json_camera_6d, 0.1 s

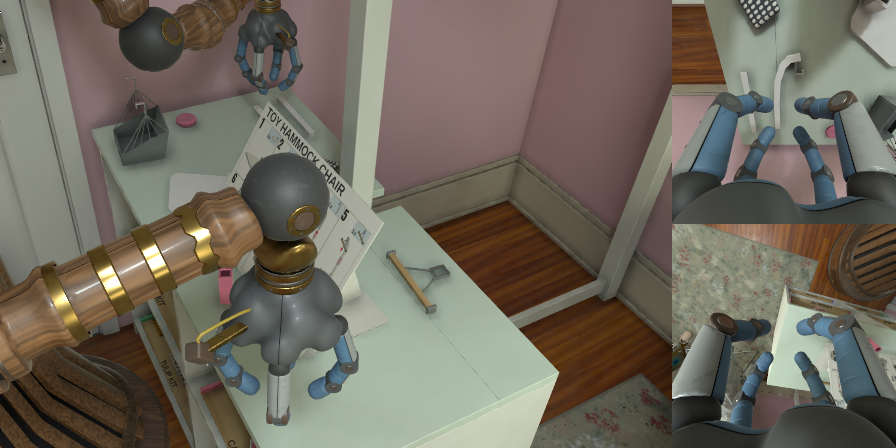R -61 189 863, -5 76 65, 3 -65 76, 57, tips 0 -39 179, 38 0 178, 0 38 178, -38 0 178. L -159 -338 1732, -4 76 65, -28 61 -74, 48, tips 0 34 179, 34 0 179, 0 -34 178, -34 0 179. Base. Camera 1038, 5 -76 -65
{"right": {"position": [-0.061, 0.189, 0.863], "rotation": [-0.998, -0.060, -0.008, 0.033, -0.650, 0.759], "gripper": 0.057, "thumb": [0.000, -0.039, 0.179], "index": [0.038, 0.000, 0.178], "middle": [0.000, 0.038, 0.178], "ring": [-0.038, 0.000, 0.178]}, "left": {"position": [-0.159, -0.338, 1.732], "rotation": [0.959, 0.213, -0.185, -0.279, 0.614, -0.739], "gripper": 0.048, "thumb": [0.000, 0.034, 0.179], "index": [0.034, 0.000, 0.179], "middle": [0.000, -0.034, 0.178], "ring": [-0.034, 0.000, 0.179]}, "base": [0.000, 0.000, 0.000]}

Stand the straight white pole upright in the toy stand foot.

{"right": {"position": [-0.061, 0.189, 0.863], "rotation": [-0.998, -0.059, -0.007, 0.033, -0.649, 0.760], "gripper": 0.057, "thumb": [0.000, -0.038, 0.178], "index": [0.038, 0.000, 0.178], "middle": [0.000, 0.038, 0.178], "ring": [-0.038, 0.000, 0.178]}, "left": {"position": [-0.157, -0.338, 1.733], "rotation": [0.959, 0.213, -0.185, -0.279, 0.614, -0.739], "gripper": 0.048, "thumb": [0.000, 0.034, 0.179], "index": [0.034, 0.000, 0.179], "middle": [0.000, -0.034, 0.178], "ring": [-0.034, 0.000, 0.179]}, "base": [0.000, 0.000, 0.000]}
